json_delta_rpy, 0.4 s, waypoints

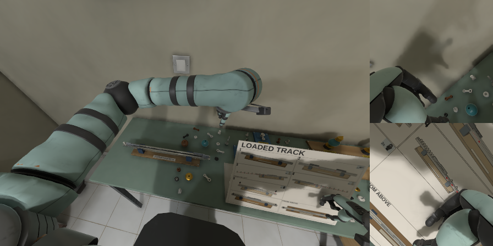R 297 -452 108, -1 0 -100, 100 4 -1, 14, tips 13 21 105, 13 58 105, 5 36 62. L 452 -45 336, 0 0 -100, -99 -11 0, 14, tips 13 -21 105, 13 -58 105, 5 -37 63. Base. Head 11 41. Camera 114 14 646, 69 15 -71, 20 -98 -2

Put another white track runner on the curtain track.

{"right": {"position": {"x": -0.1, "y": 0.2, "z": 0.1}, "thumb": {"thumb_x": 0.0, "thumb_y": 0.1, "thumb_z": 0.0}, "index": {"index_x": -0.1, "index_y": -0.1, "index_z": -0.1}, "middle": {"middle_x": 0.0, "middle_y": 0.1, "middle_z": 0.2}}, "left": {"position": {"x": -0.2, "y": 0.4, "z": 0.1}, "thumb": {"thumb_x": 0.1, "thumb_y": 0.1, "thumb_z": 0.0}, "index": {"index_x": 0.0, "index_y": 0.8, "index_z": 0.1}, "middle": {"middle_x": -0.1, "middle_y": 0.5, "middle_z": -0.2}}, "base": {"forward": 0.1, "left": -129.4, "turn_left": -0.1}, "head": {"pan": -0.1, "tilt": 0.0}}
